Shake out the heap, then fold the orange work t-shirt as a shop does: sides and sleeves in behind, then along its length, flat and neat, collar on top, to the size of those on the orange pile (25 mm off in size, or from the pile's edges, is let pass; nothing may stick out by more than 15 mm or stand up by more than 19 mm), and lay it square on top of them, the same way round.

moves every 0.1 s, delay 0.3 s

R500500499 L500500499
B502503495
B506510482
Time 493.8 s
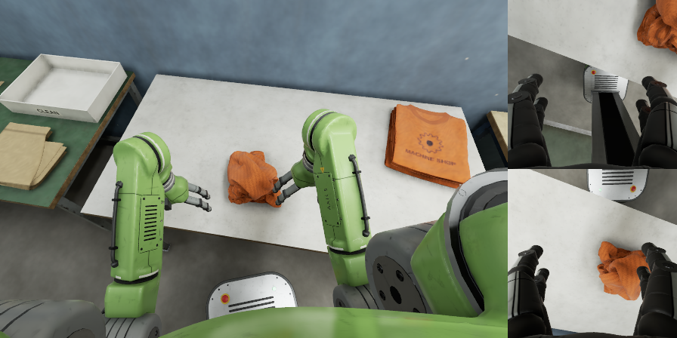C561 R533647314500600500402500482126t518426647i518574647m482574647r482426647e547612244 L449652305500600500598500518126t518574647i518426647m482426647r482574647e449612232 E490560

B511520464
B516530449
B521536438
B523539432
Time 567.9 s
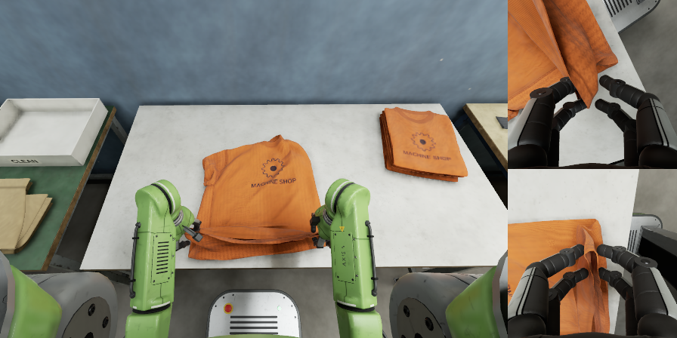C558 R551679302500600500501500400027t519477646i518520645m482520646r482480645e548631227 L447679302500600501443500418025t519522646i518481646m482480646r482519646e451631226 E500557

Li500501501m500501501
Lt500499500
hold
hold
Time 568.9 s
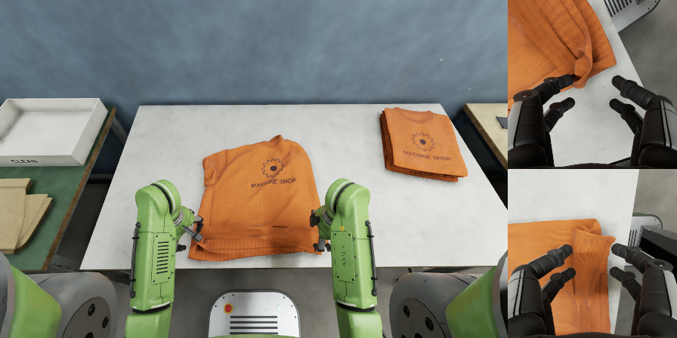C558 R551679302500600500501500400051t519466647i518533646m482533646r482467646e548631227 L447679302500600501443500418050t519533647i518467647m482467647r482534646e451631226 E500557

hold
R501490502500507500500t500498500i500503500m500503500r500497500 L499490502500508500500t500502500i500498500m500498500r500502500
R502481505500514500500t500492500i500508500m500508500r500492500 L497481504499516500500t500508500i500492500m500492500r500507500
R502477506500517500500t500491500i500509500m500510500r500491500 L496476506499519500500t500510500i500490500m500490500r500509500
R502478506500517500500m500507500r500493500 L496477506500519500500t500507500
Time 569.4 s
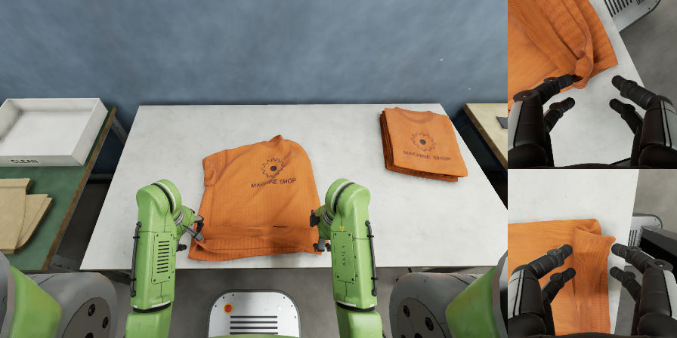C558 R551679302500600500501500400051t519466647i518533646m482533646r482467646e548631227 L447679302500600500443500418050t519533647i518467647m482467647r482534646e451632226 E500557

R503477506500517500500 L496477506500519500500
R503477506500517500500 L496477505500519500500m500499500
R502477506499517500500e500483510 L496477506500520500500e500492505
R502477506499517500500 L497477505500520500500
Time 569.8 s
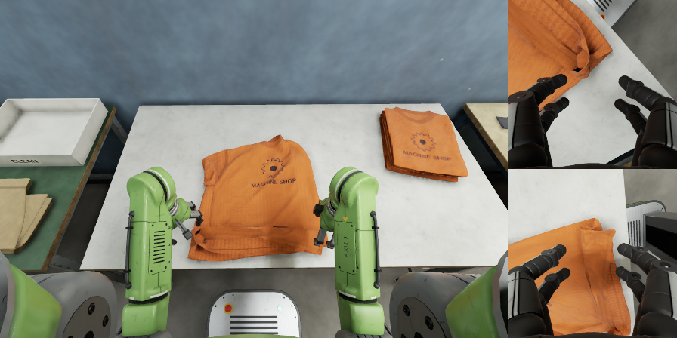C558 R552670305500600500477500403068t519458647i518542646m482542646r482458646e548629230 L446670304500600500423500437069t519542647i518458647m482458647r482542646e451627230 E500557

R503477506500517500500 L497477506499519500500
R503480505500515500500 L496480505499518500500
R501486503500510500500 L497486503500512500500
hold
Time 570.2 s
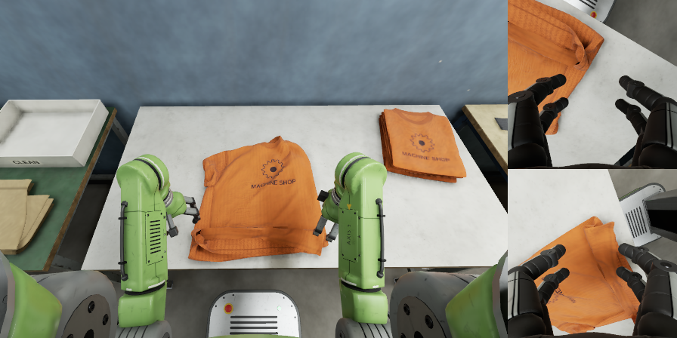C558 R553662308500600499453499412069t519457647i518542646m482543646r482457646e548625235 L444662307500600500408500461070t519543647i518457647m482457647r482542646e451624234 E500557

hold
hold
hold
hold
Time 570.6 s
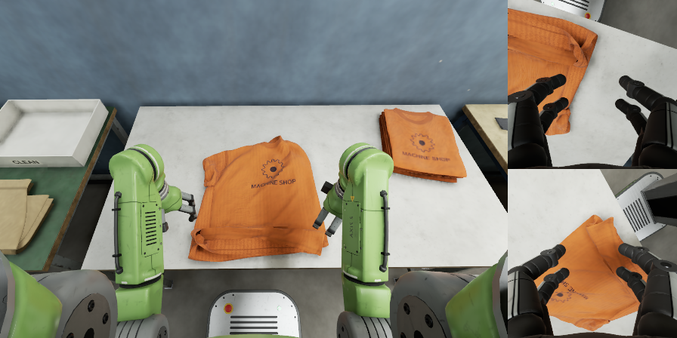C558 R553657309500600499443500418069t519457647i518543646m482543646r482457646e548621237 L443657308500600499403500474070t519543647i518457647m482457647r482542646e451619236 E500557

B507500500
B520500501
B535500502
B545500503
B550500503
B549500502
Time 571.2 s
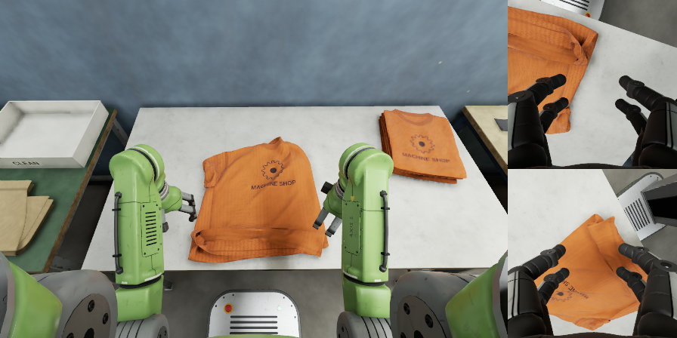C557 R553657310500600500443500418069t519457647i518543646m482543646r482457646e548621240 L443657309500600500403500474070t519543647i518457647m482457647r482542646e451619238 E500557

B543501502
B531501502
L500497492 B516500501
hold
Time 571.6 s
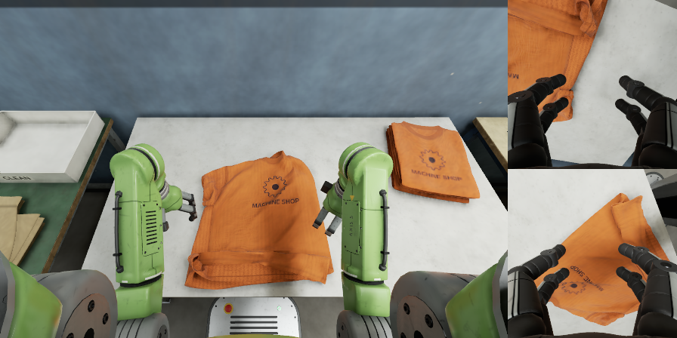C558 R553657308500600499443499418069t519457647i518543646m482543646r482457646e548621236 L443658308500600499403500474070t519543647i518457647m482457647r482542646e450619234 E500557

hold
R501499498
hold
hold
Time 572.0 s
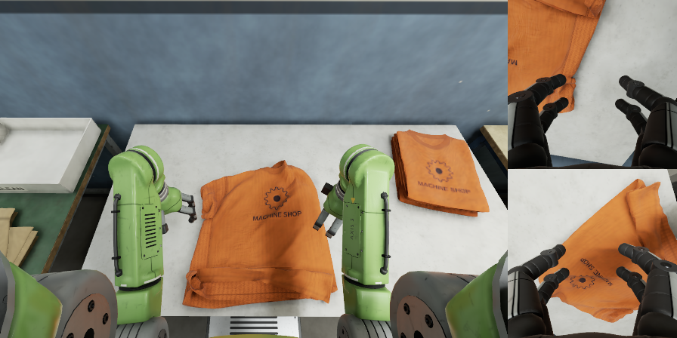C558 R553657307500600499443499418069t519457647i518543646m482543646r482457646e549621234 L444657306500600499404500474070t519543647i518457647m482457647r482542646e451619233 E500557

hold
hold
hold
hold
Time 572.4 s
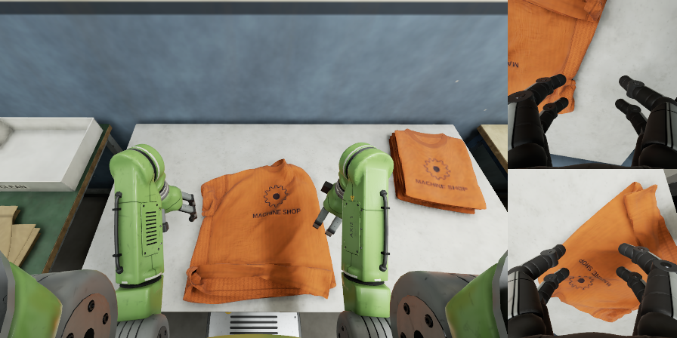C558 R553657309500600500443500418069t519457647i518543646m482543646r482457646e548621238 L444657308500600500404500474070t519543647i518457647m482457647r482542646e450619237 E500557

L506501507500508500500
L511503517500515500500
L513504523500518500500
L513504523500519500500
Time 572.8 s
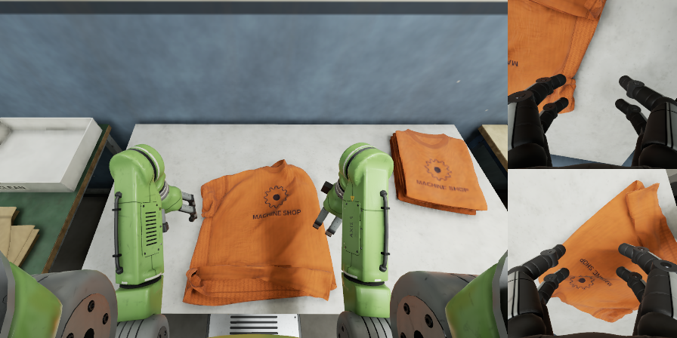C558 R553657309500600499443500418069t519457647i518543646m482543646r482457646e548621237 L444657308500600499404500474070t519543647i518457647m482457647r482542646e451619236 E500557

L513504523501519500500
L513504521501519500500
L513503521501519500500
L513503521501519499500
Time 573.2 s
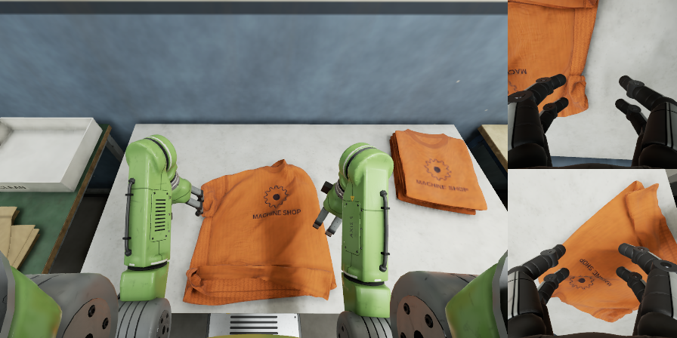C558 R553657309500600499443500418069t519457647i518543646m482543646r482457646e548621237 L448659316500600499400500498070t519543647i518457647m482457647r482542646e450619243 E500557

L512503521501518499500
L513504521501518500500
L513503522501519500500
L513504521501519500500
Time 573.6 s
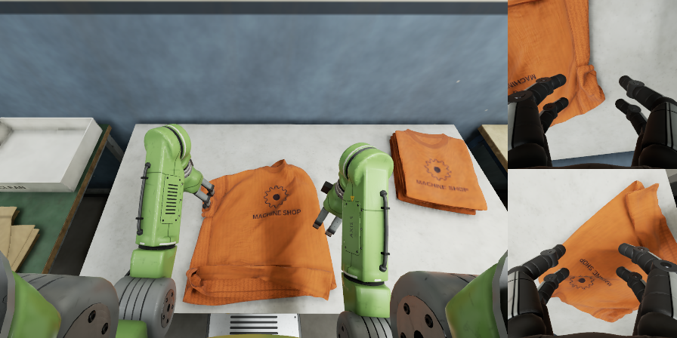C558 R553657309500600499443500418069t519457647i518543646m482543646r482457646e548621237 L454661326500600499403500525070t519543647i518457647m482457647r482542646e450619252 E500557

L513503521501518500500
L513503520501518500500
L513503521501519499500
L513504521500519499500
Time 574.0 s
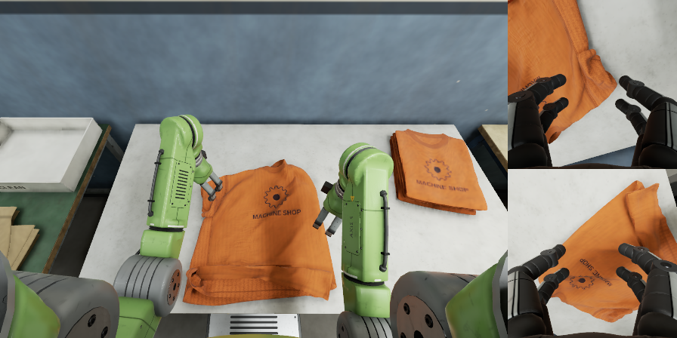C558 R553657309500600499443500418069t519457647i518543646m482543646r482457646e548621237 L459663335500600499414500550070t519543647i518457647m482457647r482542646e452618261 E500557

L512506522501518500500
L512509522501518500500
L512514522501517500500
L511518522501516500500
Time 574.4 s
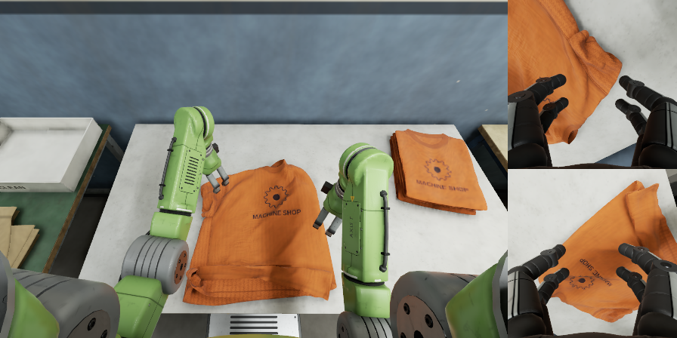C558 R553657309500600499443500418069t519457647i518543646m482543646r482457646e548621237 L465665344500600499430501572070t519543647i518457647m482457647r482542646e454617270 E500557

L511523523501515500500
L511526523501515499500
L511528524501515499500
L510526522501514500500
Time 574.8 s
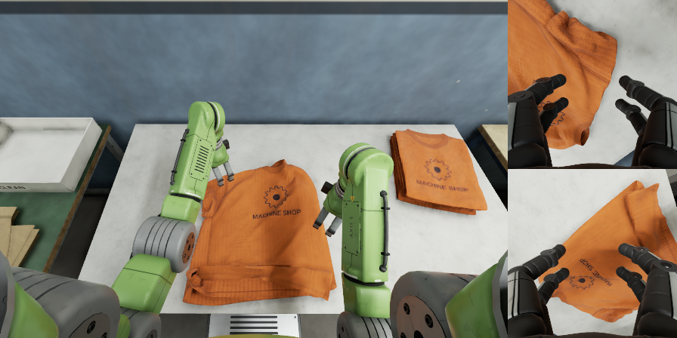C558 R553657309500600499443500418069t519457647i518543646m482543646r482457646e548621237 L470670354500600499450500587070t519543647i518457647m482457647r482542646e457617279 E500557

L506516513501509500500
L502505504
hold
hold
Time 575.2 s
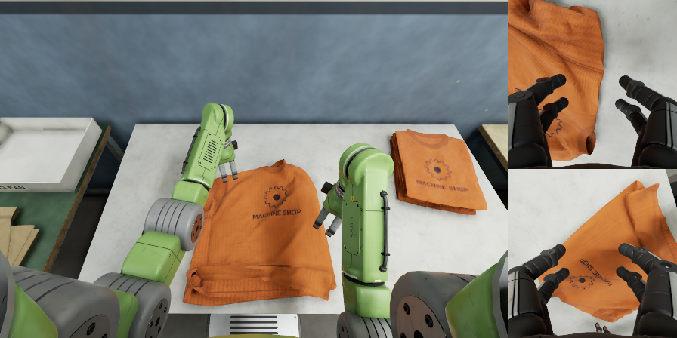C558 R553657308500600499443500418069t519457647i518543646m482543646r482457646e548621237 L475682364500600499470501595070t519543647i518457647m482457647r482543646e459617289 E500557

hold
hold
L499500500
hold
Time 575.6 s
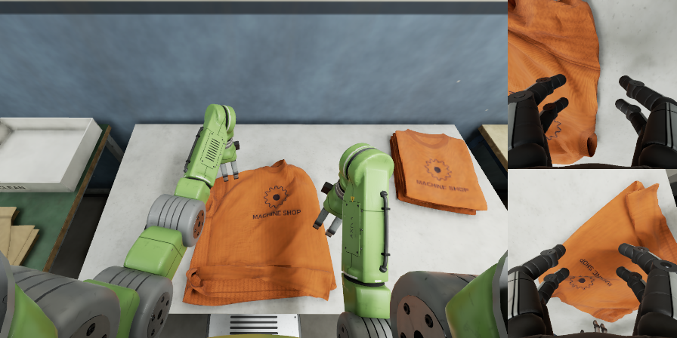C558 R553657308500600499443500418069t519457647i518543646m482543646r482457646e548621236 L475683365500600500473500596070t519543647i518457647m482457647r482542646e460617290 E500557

L499499499
L499499499
hold
hold
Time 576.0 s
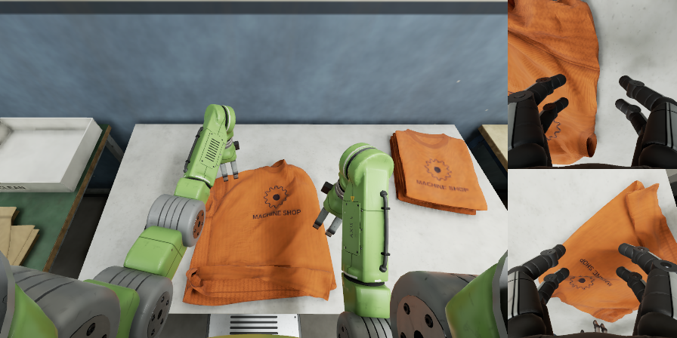C558 R553657308500600499443499418069t519457647i518543646m482543646r482457646e548621236 L475683365500600500473500596070t519543647i518457647m482457647r482542646e460617290 E500557

L498508500t500499500i500501500m500501500r500499500
L497517501t500492499i500511499m500511499r500488499
L497522502t500498500i500502500m500502500r500497500
L497521502t500493500i500509499m500509499r500491500
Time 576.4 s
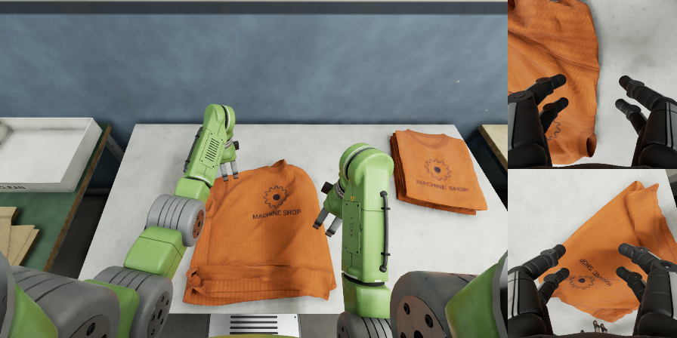C558 R553657308500600499443500418069t519457647i518543646m482543646r482457646e548621237 L475683366500600500473500596070t519543647i518457647m482457647r482542646e460617290 E500557

L497522502t500501501i500498500m500498500r500503501
L497520502t500501500
L498516500
L499511499
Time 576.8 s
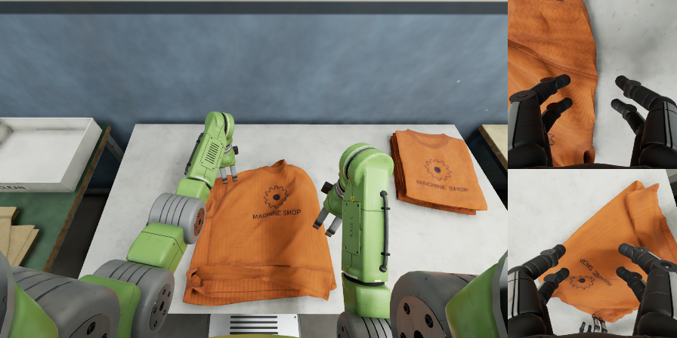C558 R553657308500600499443500418069t519457647i518543646m482543646r482457646e548621236 L473692366500600499473501596056t519536646i518465646m482465646r482535646e459618291 E500557

L500508499
L500506499
hold
hold
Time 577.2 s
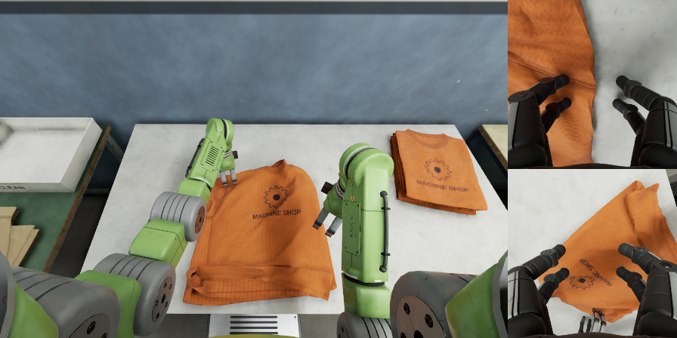C558 R553657308500600499443500418069t519457647i518543646m482543646r482457646e548621236 L473699367500600500473500596061t519539646i518461646m482461646r482539647e459620293 E500557

hold
Lt500497500i500503500m500503500r500497499
Lt500495500i500505500m500505500r500495499
Lt500495500r500495500
Lt500495500i500505500m500505500r500495500
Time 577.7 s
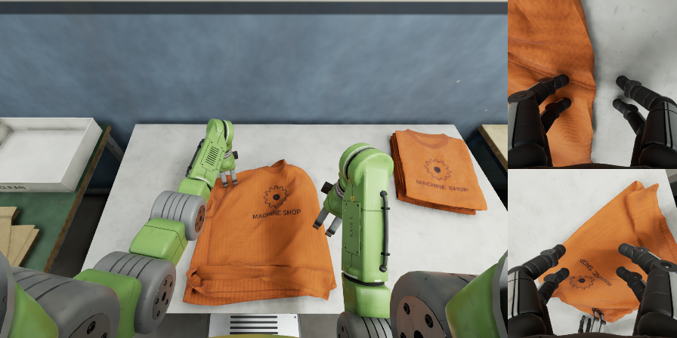C558 R553657309500600499443500418069t519457647i518543646m482543646r482457646e548621237 L473700368500600499473501596062t519539646i518461646m482461646r482539647e459620294 E500557

Lt500495500i500505500m500505500r500496500
Lt500495500r500495500
Lt500495500i500504501m500504501r500496500
L499502499t500495500i500504501m500504501r500496500
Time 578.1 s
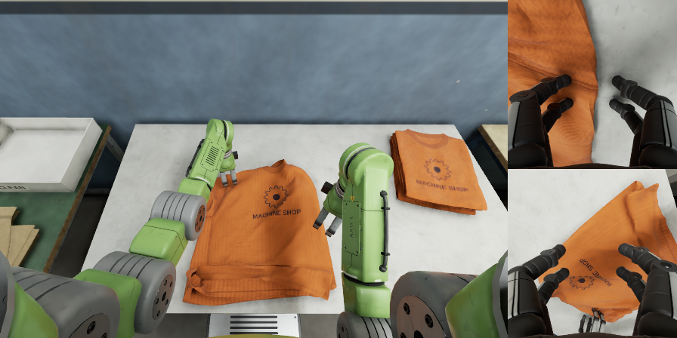C558 R553657309500600499443500418069t519457647i518543646m482543646r482457646e548621237 L473700367500600499473501596051t519532646i518465646m482465646r482533646e459620294 E500557

Lt500495500i500504500m500504500r500496500
L499503499t500495500i500505500m500505500r500496500
Lt500495500i500505500m500505500r500496500
Lt500495500r500496500
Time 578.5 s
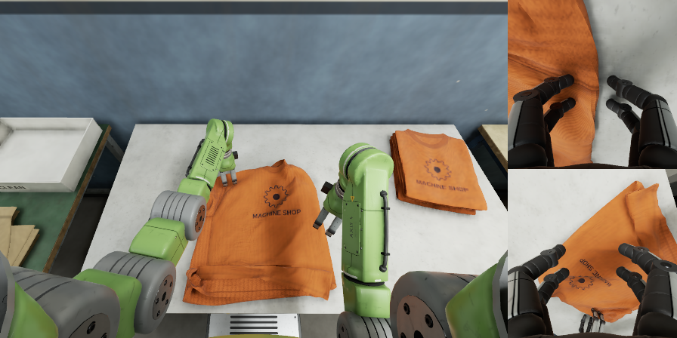C558 R553657309500600499443500418069t519457647i518543646m482543646r482457646e548621237 L473700368500600499473501596041t519526646i518468646m482468646r482528646e459620294 E500557

Lt500495500i500504500m500504500r500496500
Lt500495500i500504500m500504500r500496500
Lt500495500r500496500
Lt500495500i500504500m500504500r500496500
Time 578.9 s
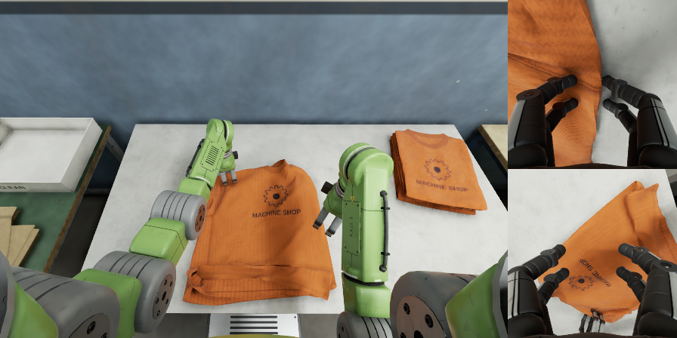C558 R553657309500600499443500418069t519457647i518543646m482543646r482457646e548621237 L473700368500600499473501596031t519519646i518472646m482472646r482523646e459619294 E500557

Lt500495500r500496500
Lt500495500i500504500m500504500r500496500
Lt500495501i500503501r500496501
Lt500495500i500503501m500503501r500496500
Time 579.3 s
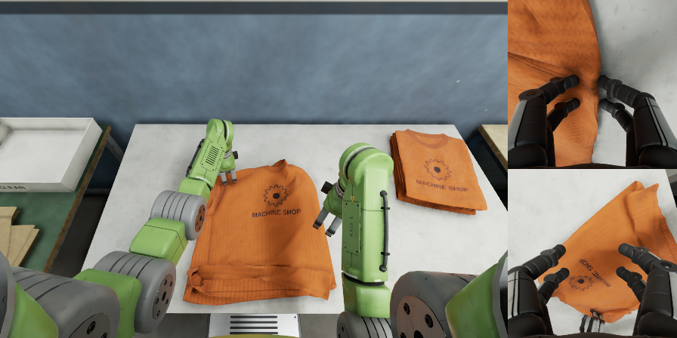C558 R553657309500600499443500418069t519457647i518543646m482543646r482457646e548621237 L473700368500600499473501596021t519513646i518476646m482475646r482518646e459620294 E500557

Lt500495500i500503501m500503501r500495500
Lt500494500i500504501m500504501r500495500
Lt500495500i500505500m500505500r500495500
Lt500496500i500505500m500505500r500495500
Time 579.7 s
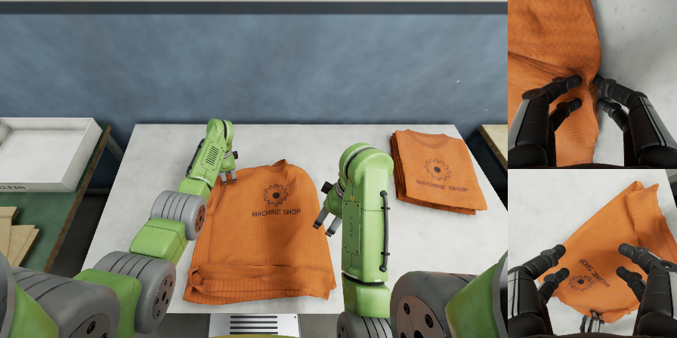C558 R553657309500600499443500418069t519457647i518543646m482543646r482457646e548621237 L473700368500600499473501596012t519506647i518478646m482478646r482514647e459620294 E500557

Li500505500m500505500r500495500
Li500505500m500505500r500495500
Li500502500m500505500r500494500
Li500500499m500505500r500494500
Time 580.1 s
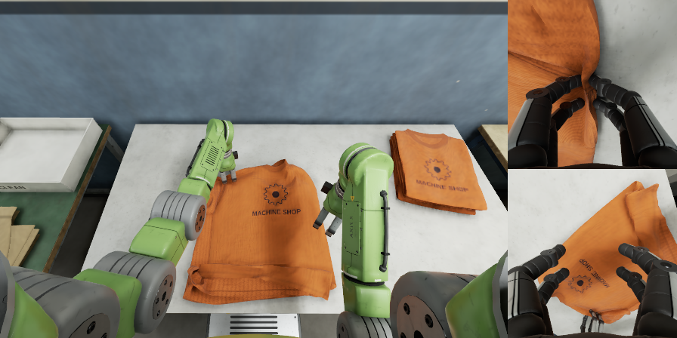C558 R553657309500600499443500418069t519457647i518543646m482543646r482457646e548621237 L473700368500600500473501596004t519502647i518482647m482482646r482508647e459620294 E500557

Lm500505500
Lt500498499i500501500m500502500r500497499
Lt500486492i500519493m500519492r500480489
Lt500476484i500535482m500535480r500465475
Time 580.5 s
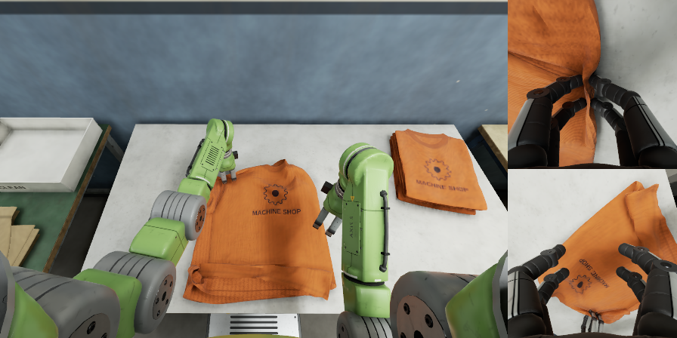C558 R553657309500600499443500418069t519457647i518543646m482543646r482457646e548621237 L473700368500600500473500596003t519501647i518482646m482485647r482503648e459620294 E500557

Lt500469476i500544471m500544469r500457462
hold
Lm500543470r500458464
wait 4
L499492496
L500481495
L500473495
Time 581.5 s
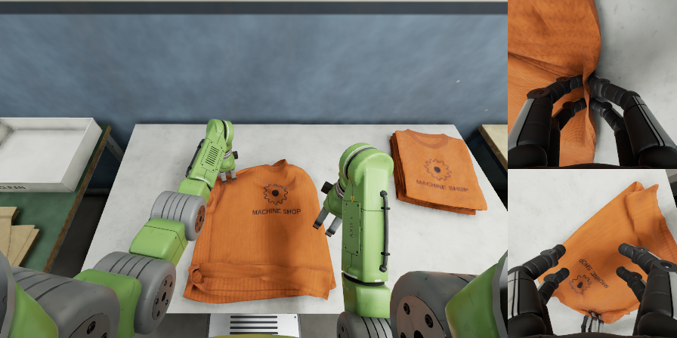C558 R553657309500600499443500418069t519457647i518543646m482543646r482457646e548621237 L473700368500600500473500596000t519499646i518483646m482486646r482502647e459620294 E500557

Re500501501 L501472494e500492494
L501472494
L500473495
L500474496
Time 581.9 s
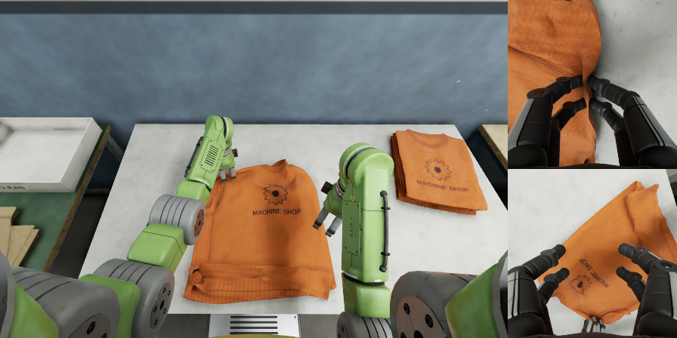C558 R553657308500600499443499418069t519457647i518543646m482543646r482457646e548621236 L473693366500600500473500596000t519499646i518483646m482486646r482502647e459619291 E500557

L500475497
L500484497
L500493498
hold
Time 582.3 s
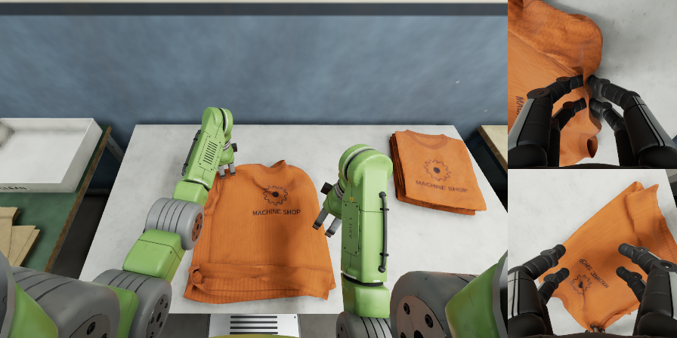C558 R553658309500600499443500418069t519457647i518543646m482543646r482457646e548622237 L473683365500600500473500596000t519499646i518483646m482486646r482502647e459618289 E500557

hold
hold
hold
hold
hold
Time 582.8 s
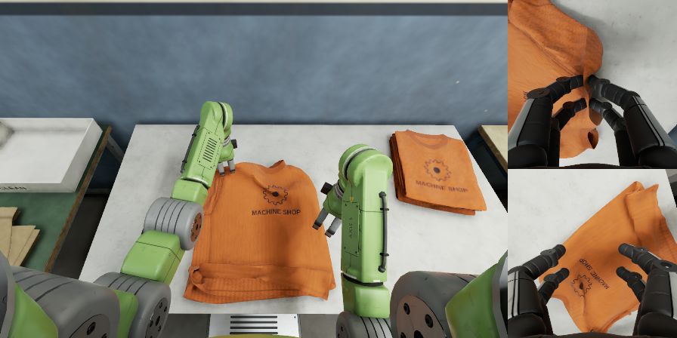C558 R553658308500600499443500418069t519457647i518543646m482543646r482457646e548622237 L473679364500600500473500596000t519499646i518483646m482486646r482502647e459616288 E500557

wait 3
L500481499504503500500e499504493
L500463498508505501500
L501454497509506501500
L501454497509507501500
L501453498509507501500
L501454498509506501500
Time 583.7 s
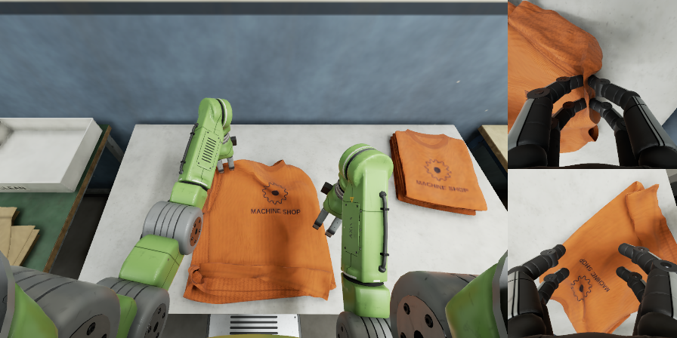C558 R553658308500600499443499418069t519457647i518543646m482543646r482457646e548622236 L473672364500600505476495597000t519499646i518483646m482486646r482502647e459617285 E500557

L501454499508506501500
L500454499509507501500
L501453499511508502500
L501452499513508503500
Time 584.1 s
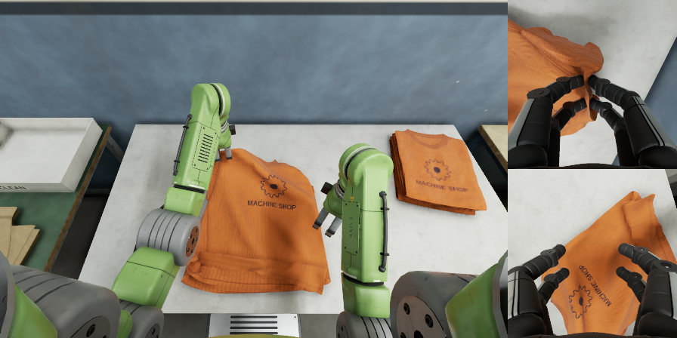C558 R553657309500600499443499418069t519457647i518543646m482543646r482457646e548622237 L474653364499598519485481597000t519499646i518483645m482486646r482502647e458614280 E500557

L501451500514508504500
L502450500515509504500
L502450501515509504500
L501450501515509504500
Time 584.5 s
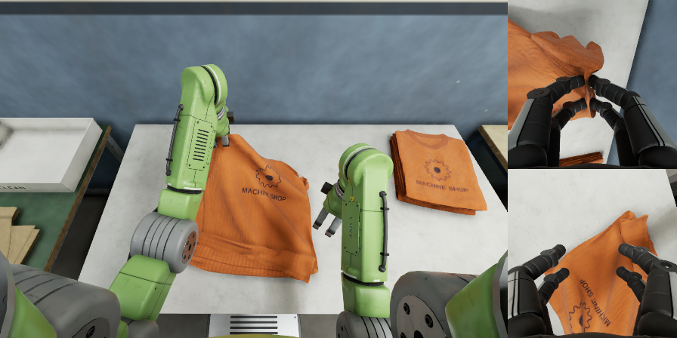C558 R553657308500600499443499418069t519457647i518543646m482543646r482457646e548622237 L474633364500594534496466594000t519499646i518484645m482486646r482502647e458610276 E500557

L501450501515509504500e502500503
L502451500515509504500e503500504
L502451500515508504500
L501449501515508504500e502494506
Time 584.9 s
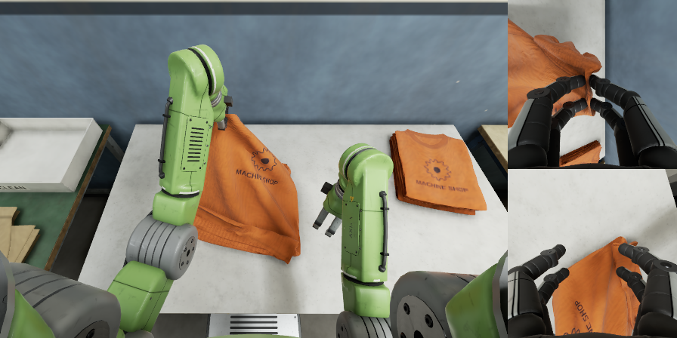C558 R553657309500600499443499418069t519457647i518543646m482543646r482457646e548622237 L475612366500585553510447584000t519500646i518484645m482487646r482502647e459607274 E500557

Re500500500 L501451500515509503500e502497509
L501450500515509504500
L501449500512507505500
Re500499500 L501448499510506506500e506480516
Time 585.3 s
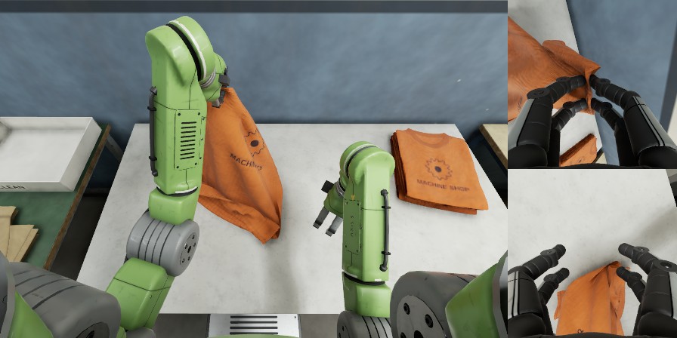C558 R553656309500600499443500418069t519457647i518543646m482543646r482457646e548621237 L476590367503571570524431569000t519500646i518484645m482487646r482502647e460604276 E500557

L501449498509506507500e507478519
L501448498508506507500e507476519
L501448498508505507500e507473518
L501447498508505507500e507473519
